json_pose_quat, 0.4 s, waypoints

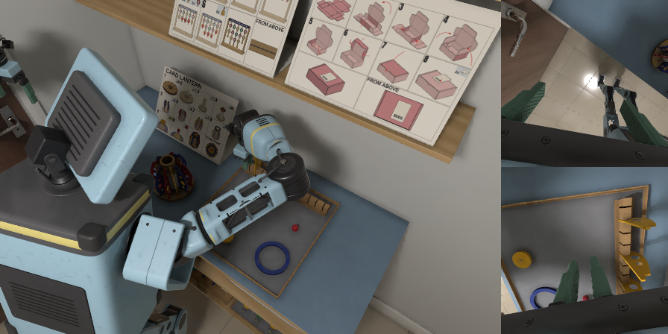R 511 -314 199, 1 1 -100, 97 -25 0, 18. L 377 414 462, 0 1 -100, 0 -100 -1, 110. Base. Camera -287 -538 1157, 63 17 -76, 26 -97 0
{"right": {"position": [0.511, -0.314, 0.199], "rotation": [0.001, -0.792, -0.611, -0.006], "gripper": 0.018}, "left": {"position": [0.377, 0.414, 0.462], "rotation": [0.005, -1.000, -0.001, 0.002], "gripper": 0.110}, "base": [0.000, 0.000, 0.000]}

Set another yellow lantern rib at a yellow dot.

{"right": {"position": [0.526, -0.370, 0.198], "rotation": [0.001, -0.920, -0.392, -0.006]}, "left": {"position": [0.377, 0.414, 0.463], "rotation": [0.005, -1.000, -0.001, 0.001]}}
